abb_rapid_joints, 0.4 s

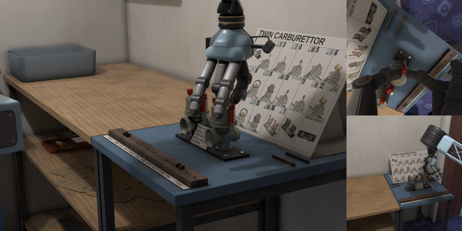R joints -45 63 -71 101 66 68 115, 738 2 931, 0 1 -100, -95 -31 -1, 8, tips 0 -17 158, 30 116 163, 0 14 160, -30 117 163. Torso joints 511. Base. Camera -172 -953 1232, 59 77 -24, 79 -62 -3
MoveAbsJ [-44.7,62.9,-70.5,100.9,65.5,67.9,115.0], vmax, fine, tool0;
g_MoveTo 7.6;
Set_thumb [0.0,-17.1,157.5];
Set_index [30.3,116.2,163.5];
Set_middle [0.0,13.7,160.2];
Set_ring [-30.3,116.7,162.8];
Set_torso [510.5];
Set_base [0.0,0.0,0.0];

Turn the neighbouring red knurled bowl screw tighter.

MoveAbsJ [-44.7,62.8,-70.6,100.9,65.3,68.0,115.0], vmax, fine, tool0;
g_MoveTo 0.0;
Set_thumb [0.0,-16.8,157.3];
Set_index [30.3,116.1,163.6];
Set_middle [0.0,11.8,160.3];
Set_ring [-30.3,116.7,163.8];
Set_base [-0.1,0.0,0.0];
